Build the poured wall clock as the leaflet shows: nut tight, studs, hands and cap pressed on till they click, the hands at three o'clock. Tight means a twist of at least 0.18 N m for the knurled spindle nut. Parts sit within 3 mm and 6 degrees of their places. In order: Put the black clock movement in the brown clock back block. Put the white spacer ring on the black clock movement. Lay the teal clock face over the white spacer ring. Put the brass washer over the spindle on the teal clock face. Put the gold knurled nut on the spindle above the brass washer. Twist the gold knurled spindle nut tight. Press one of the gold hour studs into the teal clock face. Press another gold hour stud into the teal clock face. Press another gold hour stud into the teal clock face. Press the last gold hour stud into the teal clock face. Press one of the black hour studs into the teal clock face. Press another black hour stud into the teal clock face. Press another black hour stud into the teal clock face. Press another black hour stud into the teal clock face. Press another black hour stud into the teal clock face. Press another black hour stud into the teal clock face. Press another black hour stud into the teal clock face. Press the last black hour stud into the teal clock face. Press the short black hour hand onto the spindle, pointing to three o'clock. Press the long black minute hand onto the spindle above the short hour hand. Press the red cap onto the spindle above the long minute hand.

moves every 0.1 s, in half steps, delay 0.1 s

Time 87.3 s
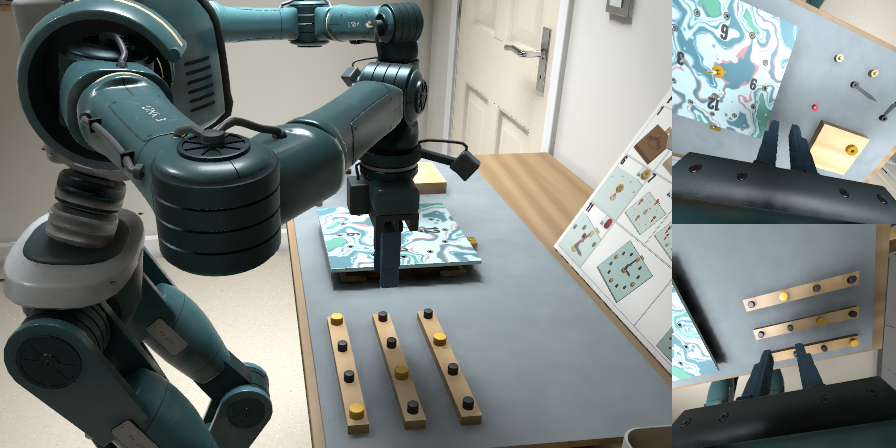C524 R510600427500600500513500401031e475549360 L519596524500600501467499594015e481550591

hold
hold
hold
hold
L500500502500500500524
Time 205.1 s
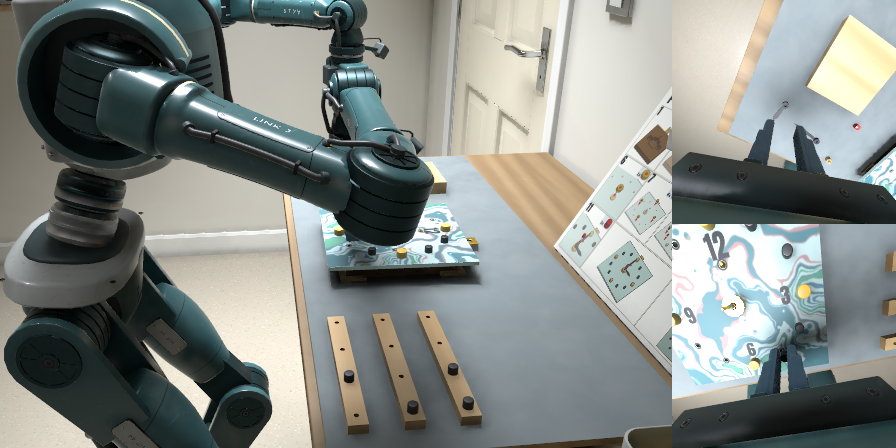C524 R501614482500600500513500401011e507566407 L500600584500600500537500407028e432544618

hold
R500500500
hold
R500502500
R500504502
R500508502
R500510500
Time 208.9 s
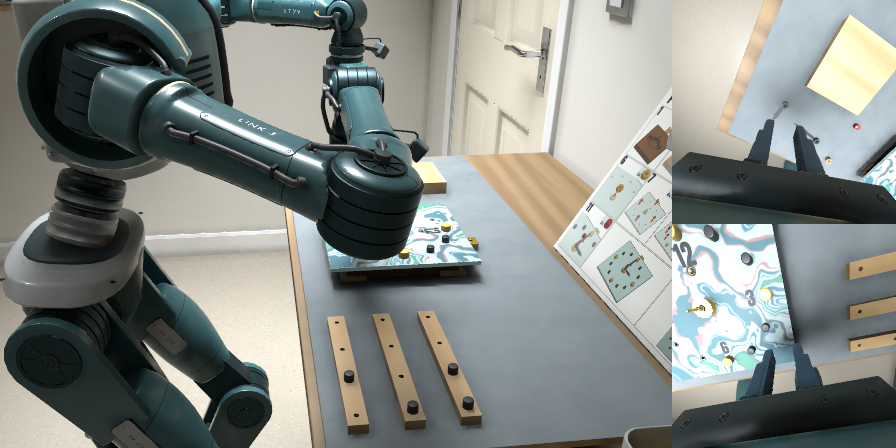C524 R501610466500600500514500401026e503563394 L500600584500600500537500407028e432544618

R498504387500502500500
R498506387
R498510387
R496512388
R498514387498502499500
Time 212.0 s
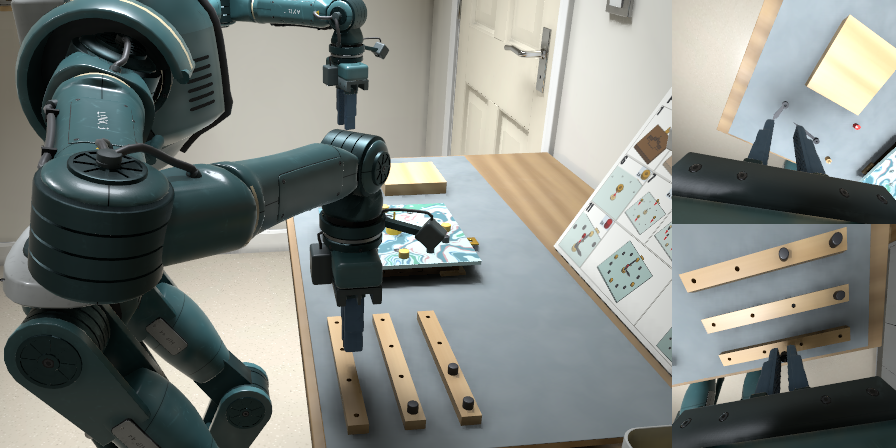C524 R500614416500600500513500401011e457550352 L500600584500600500537500407028e432544618

R499484609
R499488611
R498490612
R499492611
R499494611
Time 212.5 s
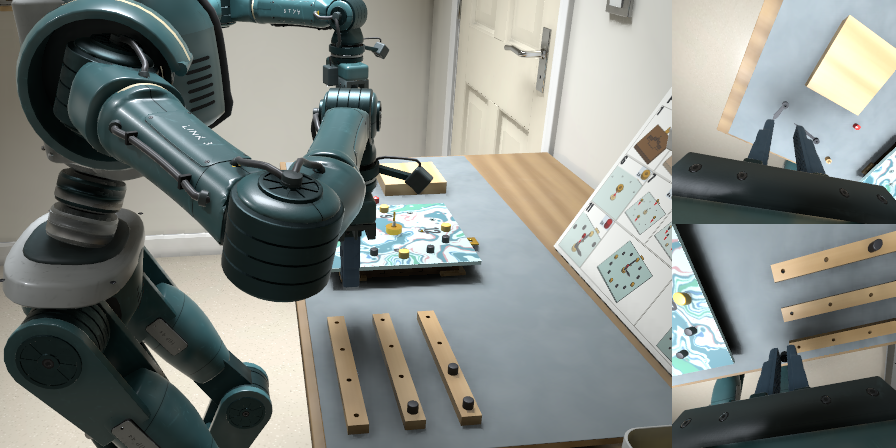C524 R500610446500600499513499401011e485559369 L500599584500600500537500407028e432545618

R499496611502500501500
R498496612
R497498610
R499500611
R499504611
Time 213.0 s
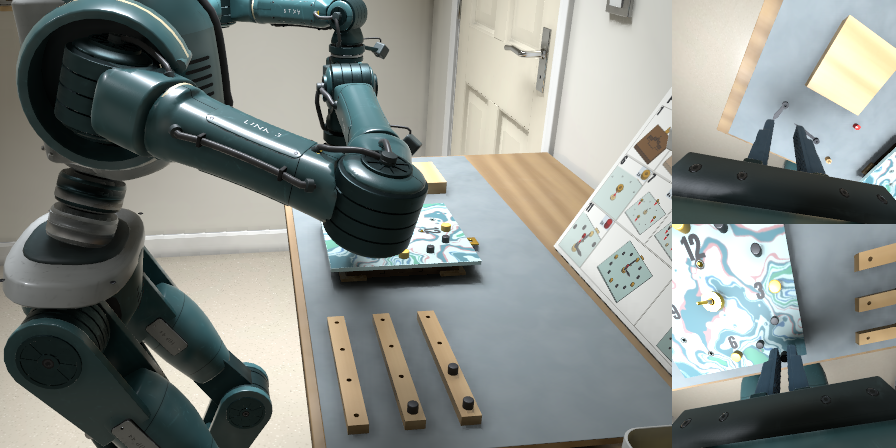C524 R499609479500600500512500401011e507565405 L500600584500600500537500407028e432545618

R499508609
R500510603
R501516582
R501520555
R500514527
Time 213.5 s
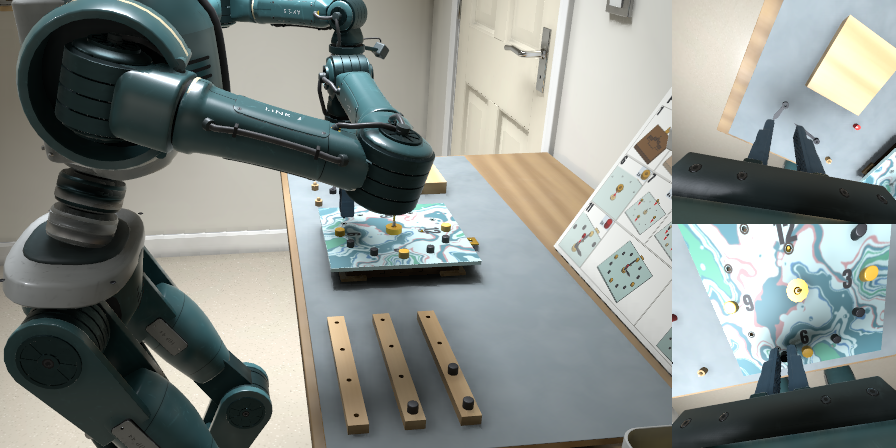C524 R499612502500600500512500401010e510566426 L500600584500600500537500407028e432545618

hold
hold
hold
R500502498
R499502494
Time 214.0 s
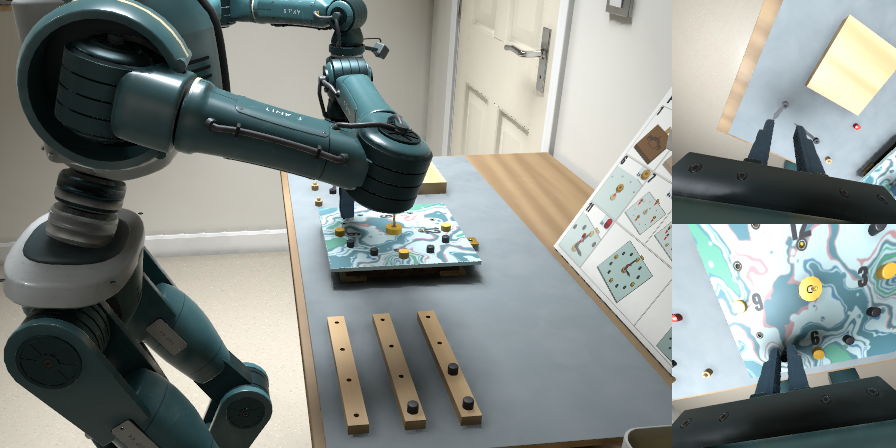C524 R499614504500600500513500401011e510567429 L500600584500600500537500407028e432545618

R499506494
R501510496
R502512500
R500512500
R500510500
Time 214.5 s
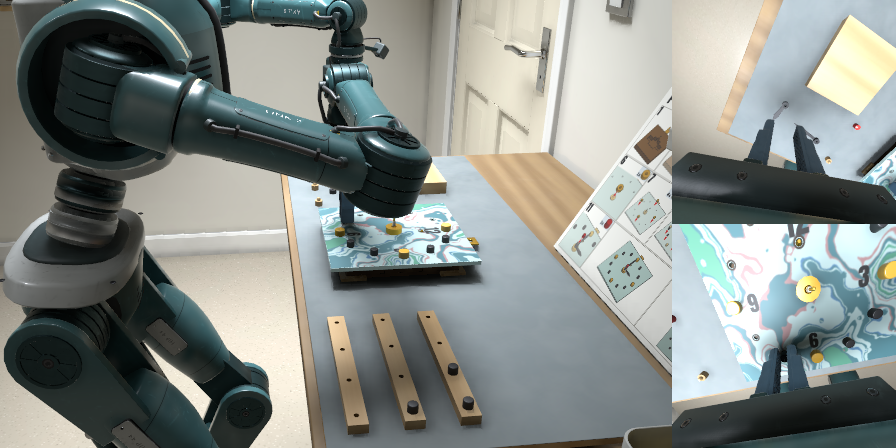C524 R499616503500600500513500401011e509568428 L500600584500600500537500407028e432545618

R500510500
R500512500
R500516500
R500500500
hold
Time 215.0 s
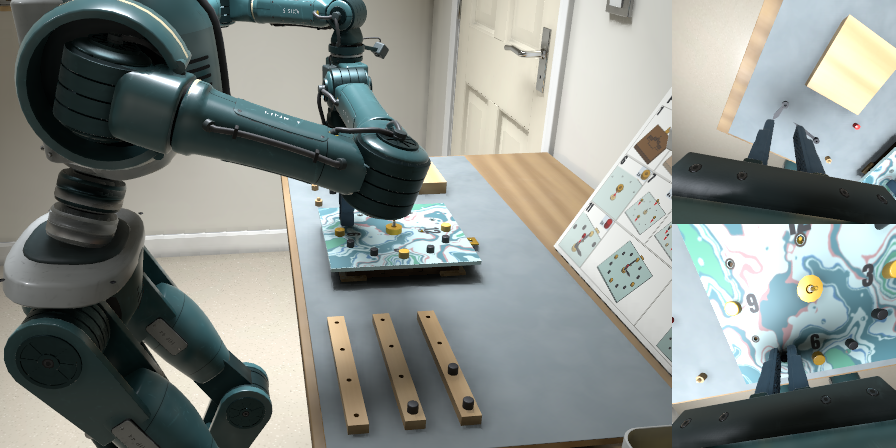C524 R499617503500600501513501401011e509568428 L500599583500600500537500407028e432544617

hold
hold
hold
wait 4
R500498500500502500511
hold
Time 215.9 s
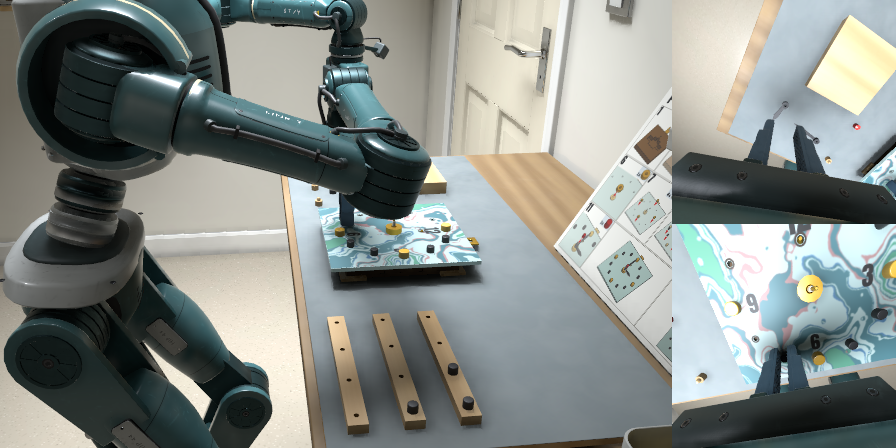C524 R499617503500600500513500401011e509568428 L500600584500600500537500407028e432545618

hold
hold
R500492500
R500476500
R504468483
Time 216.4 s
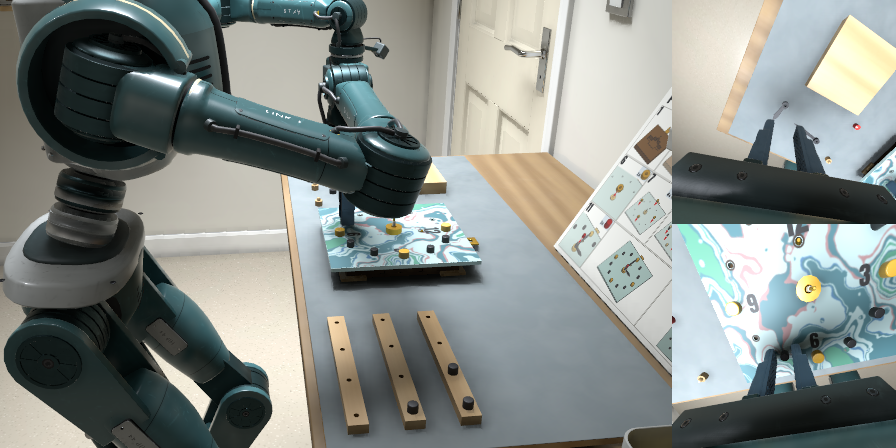C524 R499615503500600500512500401022e509568428 L500600584500600500537500407028e432545618

R514472454
R525482424
R531490406
R535496397500498500504
R535500395
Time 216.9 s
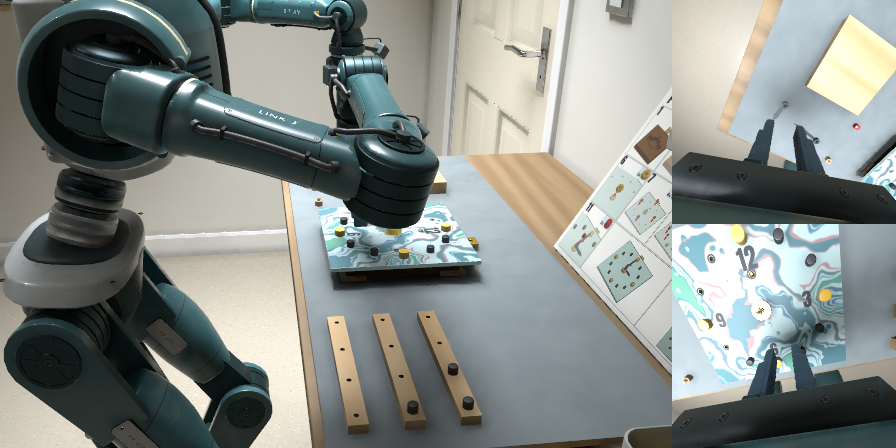C524 R506610483500600501512501401026e508563407 L500600584500600500537500407028e432545618

R534504393498500500500
R534506393
R535506395
R535506395
R535506395
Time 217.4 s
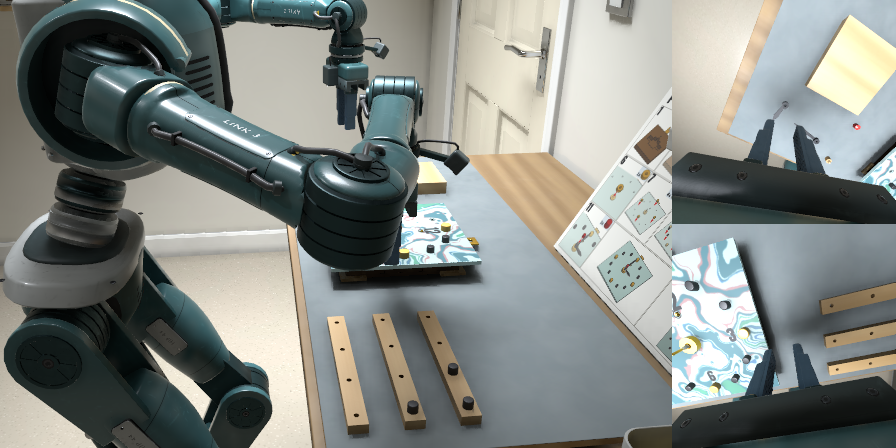C524 R514611457500600500512500401026e499561386 L500600584500600500537500407028e432545618

R535508395
R535510395
R535512395
R535514397
R533516398
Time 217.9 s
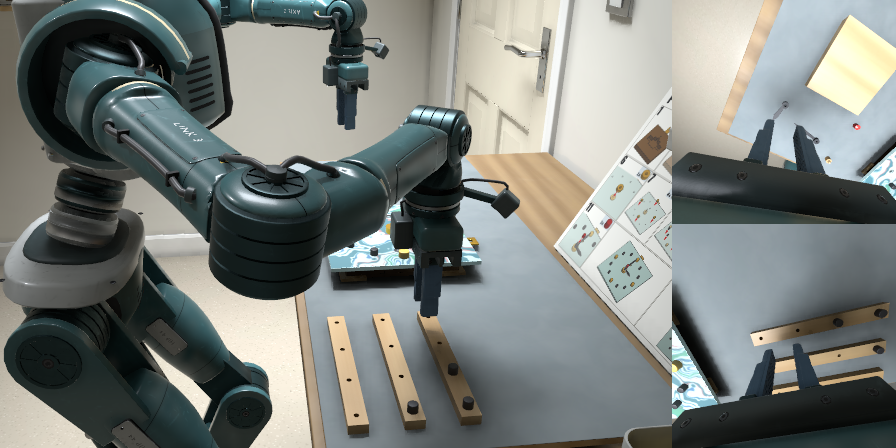C524 R525614426499600501512501401026e480556365 L500600584500600500537500407028e432545618

R528520411
R521522433
R514516462
R507508484
hold
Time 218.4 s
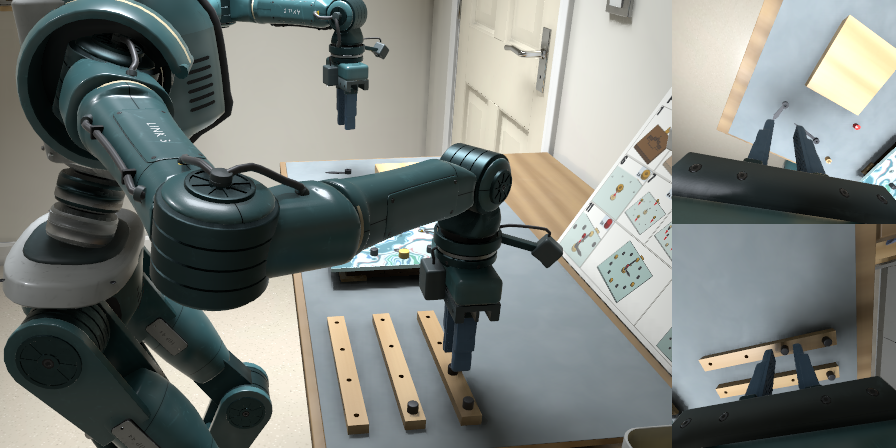C524 R530618411499600501512501401026e474555360 L500600584500600500537500407028e432545618

R500500500
hold
R500502502
R501506504500500498500
R499514502
R498520500
R500518500
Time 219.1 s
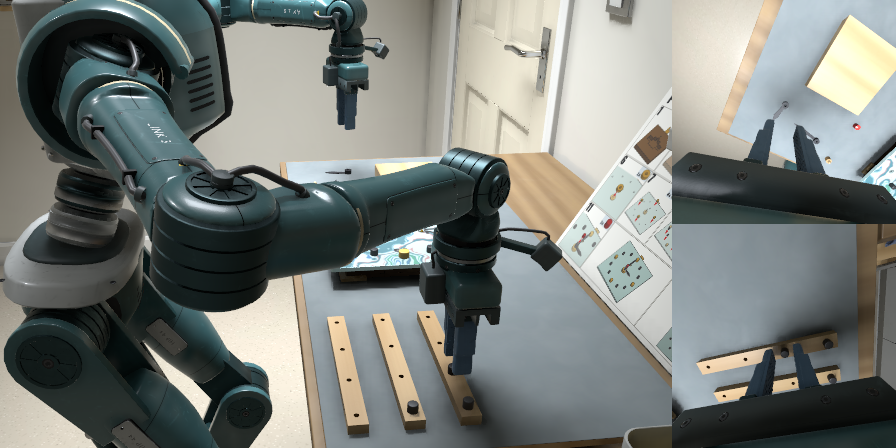C524 R530620411500600500512500401026e474556360 L500600584500600500537500407028e432545618

hold
hold
R500500500500500500483
hold
hold
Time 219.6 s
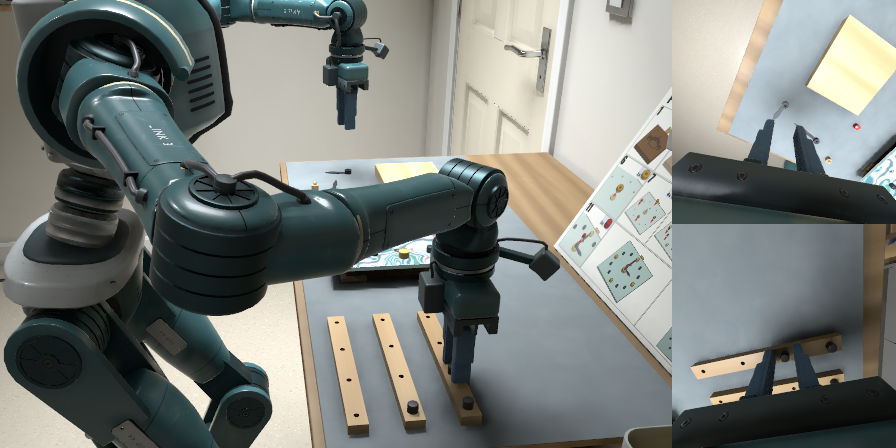C524 R530622411500600500512500401023e474557361 L500600584500600500537500407028e432545618

hold
R500498500500500500496
hold
R500498500
R500486500
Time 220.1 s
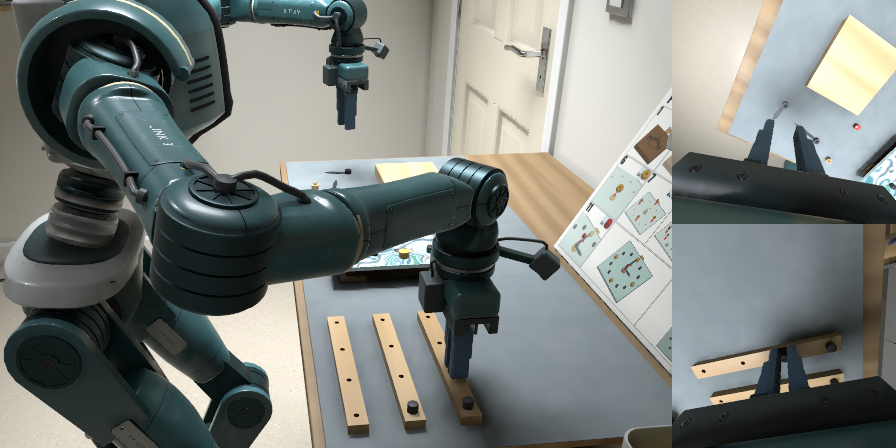C524 R530622411500600500512500401011e474557361 L500600584500600500537500407028e432545618

R499472504
R493468530
R485472559
R482480582
R478484598
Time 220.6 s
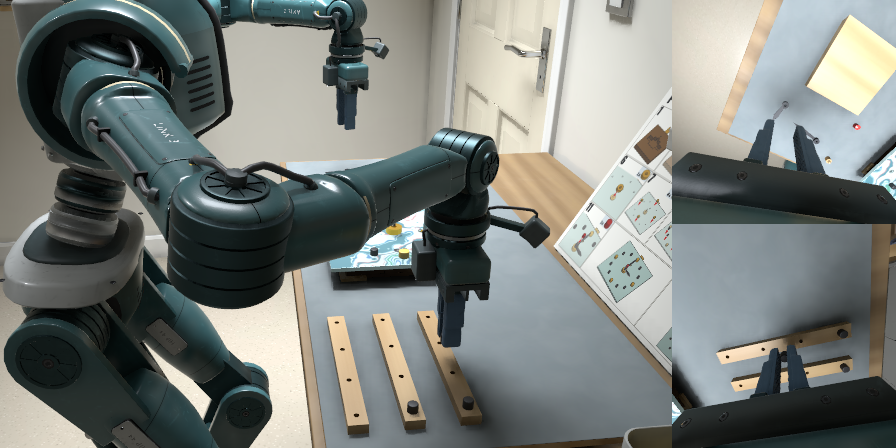C524 R528615419501600500512500401011e477556362 L500600584500600500537500407028e432545618

R477488602
R477490602e558510554
R475492604500500502500e559508560
R475492604
R477494602
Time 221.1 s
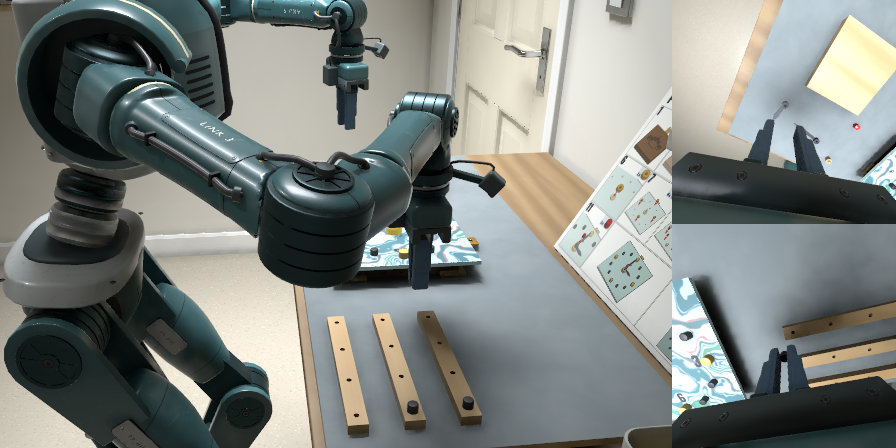C524 R521612447500600500512500401011e492559375 L500600584500600500537500407028e432544618

R477496602
R475496603
R475496603
R477498602
R477500604
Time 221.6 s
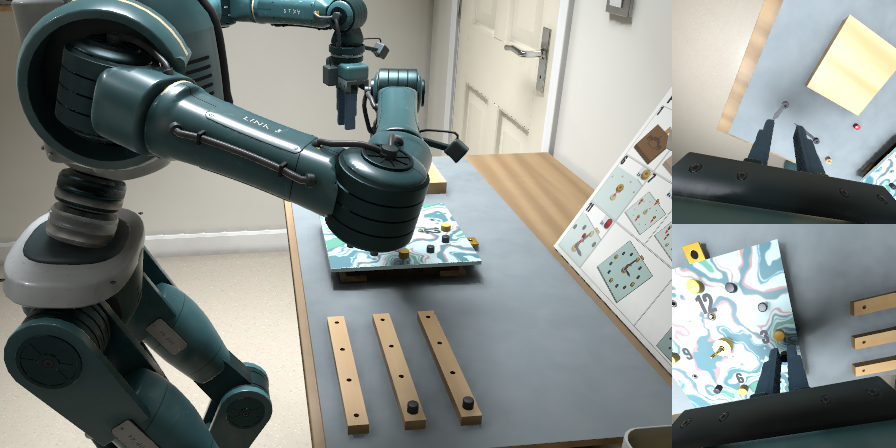C524 R514611478500600499512499401011e507563403 L500600584500600500537500407028e432545618

R477500602
R477502602
R476504600
R477506596
R481512576
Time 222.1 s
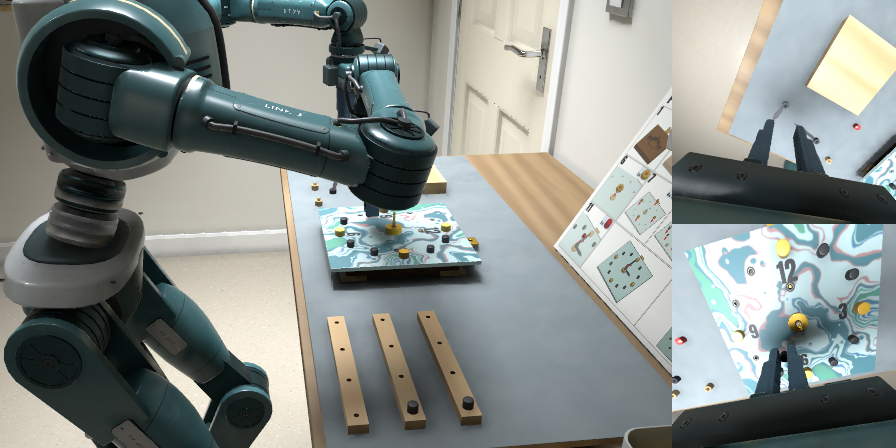C524 R508612503500600499512499401011e510564425 L500600584500600500537500407028e432545618

R488514552
R494510526
hold
hold
hold
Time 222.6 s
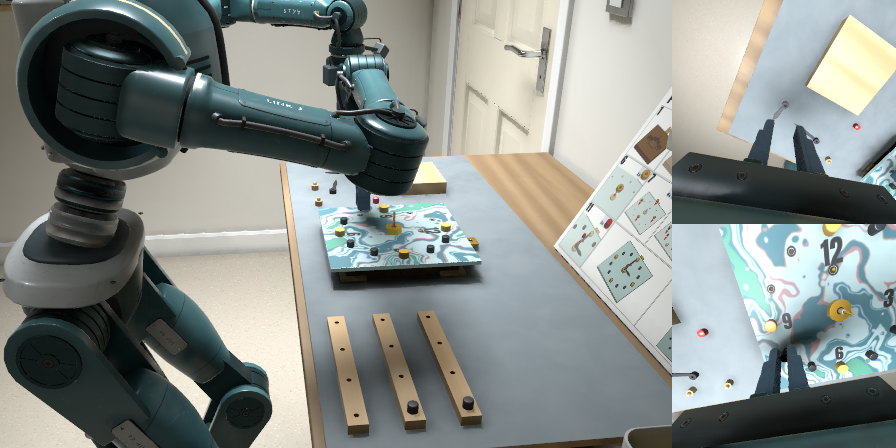C524 R506614512500600500512500401011e509565437 L500600584500600500537500407028e432545618

R500500498
R499502496
R499506494
R499508496
R500510500
R500512500
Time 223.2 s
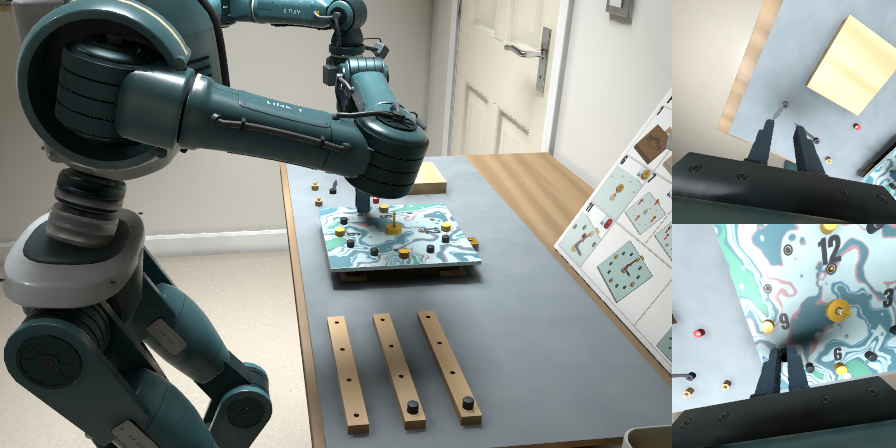C524 R506615512500600500512500401011e509565436 L500600584500600500537500407028e432545618

R500512500
R500512500
R502512500
R502516500
R500500500
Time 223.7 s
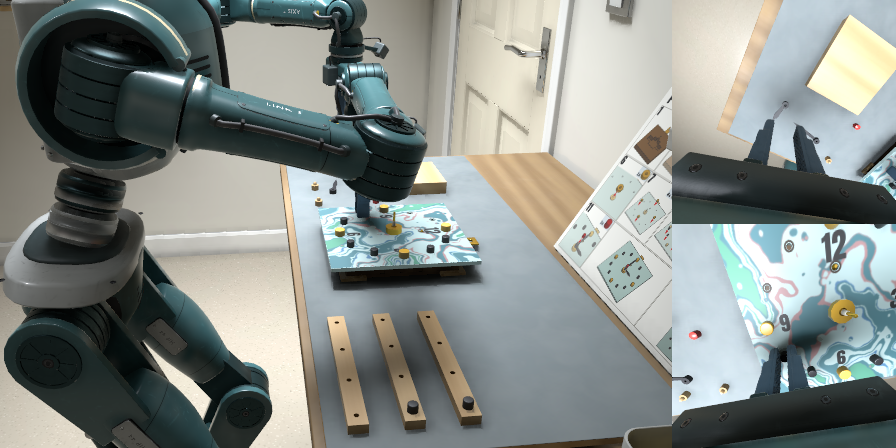C524 R505617512500600500512500401011e509566436 L500599584500600500537500407028e432544618

hold
hold
hold
hold
hold
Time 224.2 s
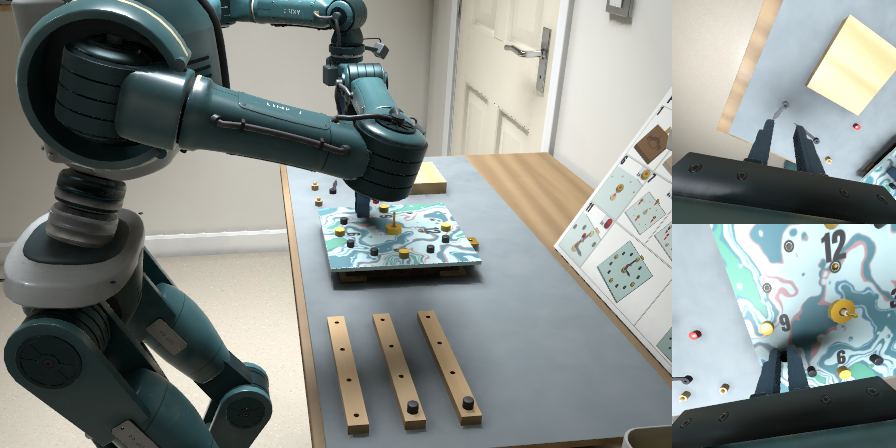C524 R505617512500600500512500401011e509566437 L500600584500600500537500407028e432545618

R502500500
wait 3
R500500500500500500514
R500500500500500500511
hold
hold
R500496500
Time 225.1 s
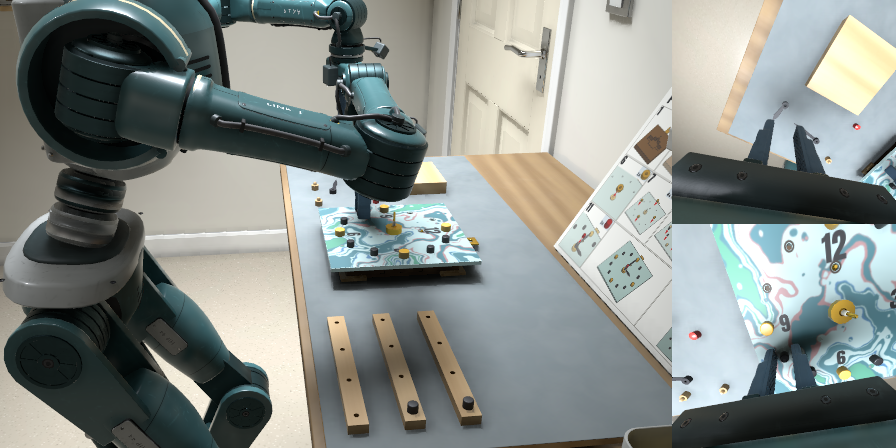C524 R506617512500600500512500401022e509566436 L500600584500600500537500407028e432545618

R500482500
R501468494
R507470468500502500500
R514478437500504500500
R519486413500506500500
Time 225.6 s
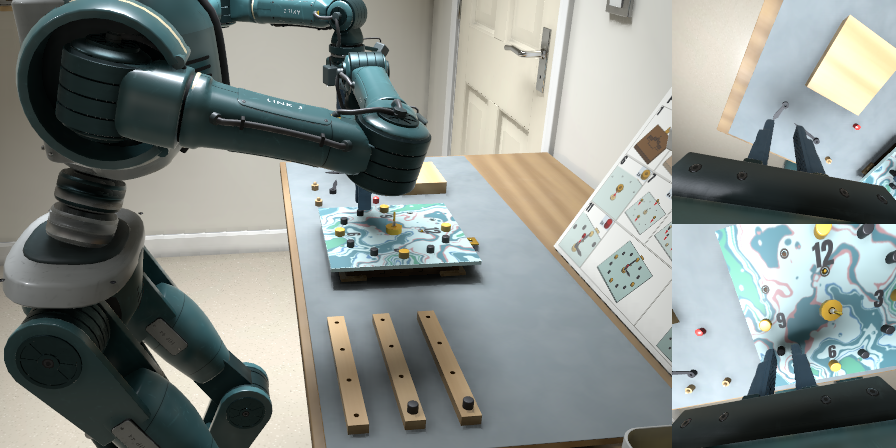C524 R506612509500600500512500401022e510564434 L500600584500600500537500407028e432545618

R522494400500506500500
R524498394500506500500
R524500394498508500505
R522502394498508500500
R522502394500506500497
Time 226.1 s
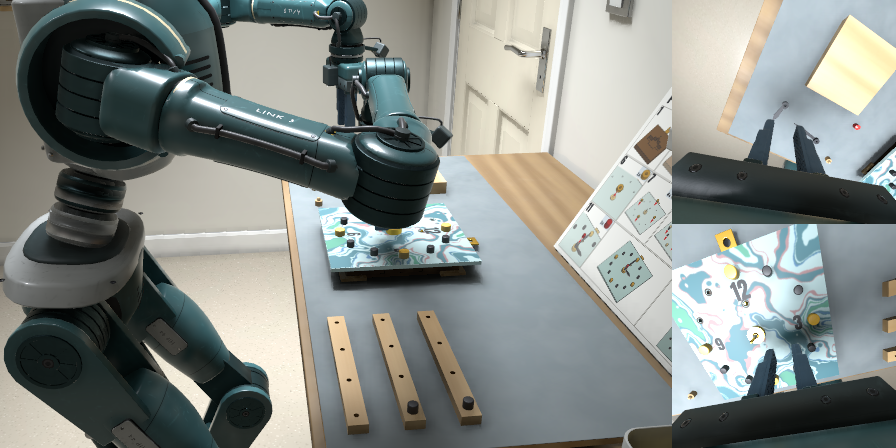C524 R512610482501600500506500400026e508562407 L500600584500600500537500407028e432545618

R522504394500506500500
R522504394498506500500
R523506396498508500500
R525506396500508500500
R524506394500506500500
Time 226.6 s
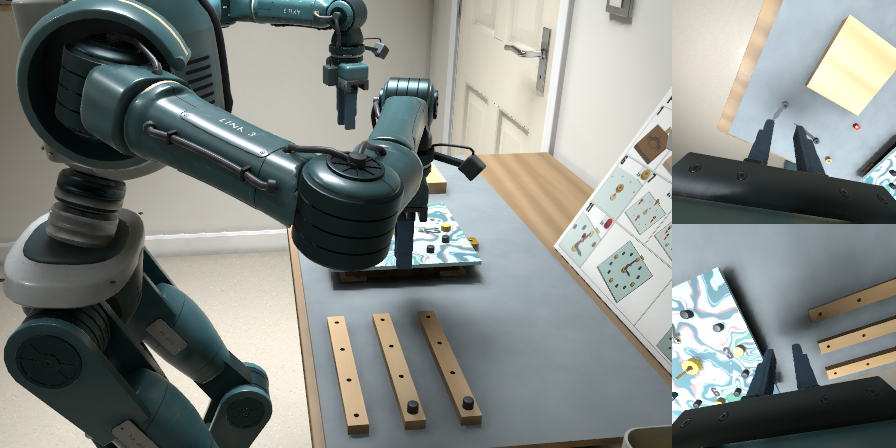C524 R518611454501600500499500400023e497560381 L500600584500600500537500407028e432545618

R524506394498506500505
R522508394498508500500
R523510396500508500500
R525510396500506500497
R525510396500506500500
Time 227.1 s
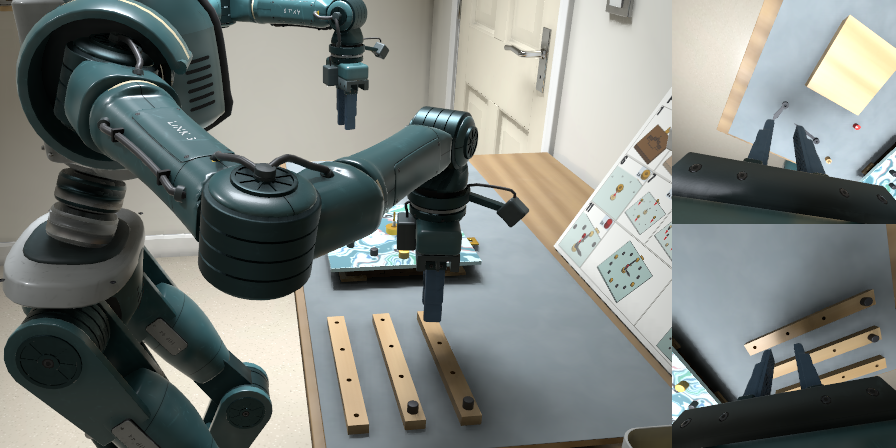C524 R525613422500600501492501400028e477555362 L500600584500600500537500407028e432545618

R523514396498508500500
R522516400
R517518422500504498500
R512518446500504498500
R506512472
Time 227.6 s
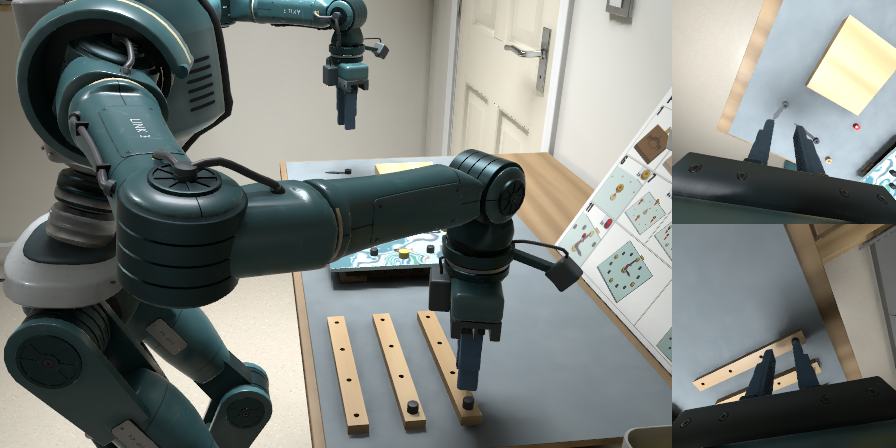C524 R531617399500600501487501401025e468553357 L500600584500600500537500407028e432545618

hold
hold
hold
hold
R500504502
R503510503
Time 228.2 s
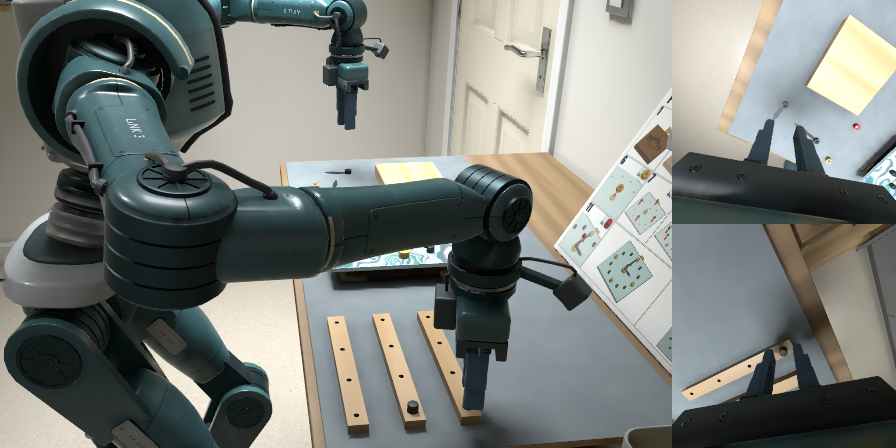C524 R531618395500600500486500401025e467553356 L500600584500600500537500407028e432545618

R503516503
R500518502
R500512500
hold
hold
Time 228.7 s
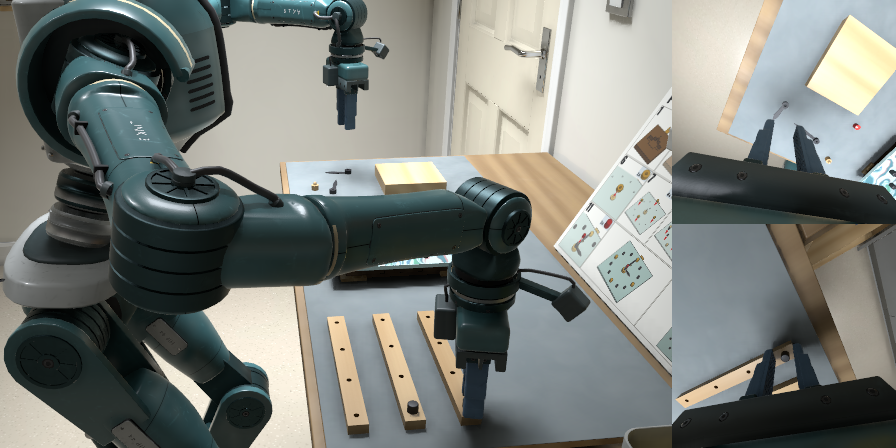C524 R532622396500600500486500401025e468554357 L500600584500600500537500407028e432545618

R500500500500500500483
hold
hold
hold
R500498500
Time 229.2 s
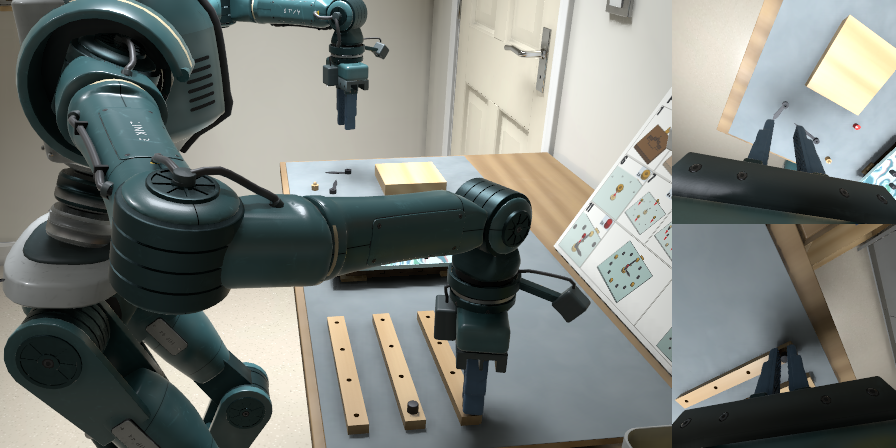C524 R532622396500600500487500401011e468554357 L500600584500600500537500407028e432545618

R500486500
R499472504500500500497
R499466531500498500497
R498468562500496502500
R496476587500496502497
